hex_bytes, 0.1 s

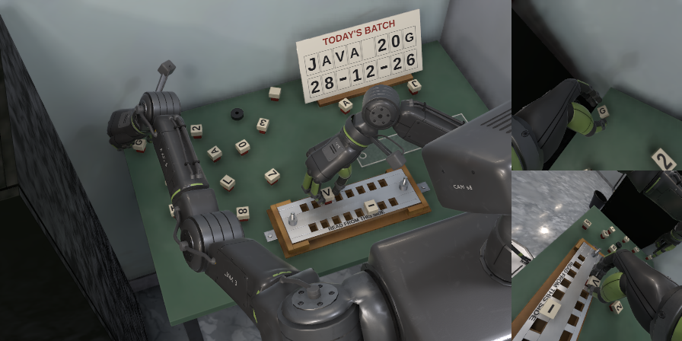R 93 1071 710, 1 100 0, -93 1 -36, 17, tips 16 31 124, 24 64 125, 6 63 126, -10 43 56, -22 41 51. L -309 1071 869, 6 97 25, 97 -1 -22, 35, tips 15 -22 124, 24 -72 126, 6 -72 126, -10 -40 66, -22 -39 59. Base. Camera 1130, -4 81 58, 100 5 0

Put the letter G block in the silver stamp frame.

80980182E800800800F8080080080080080080080080080080080080080080080080E7E780B800800800A23800800800800800800800800800800800800800800800800800800
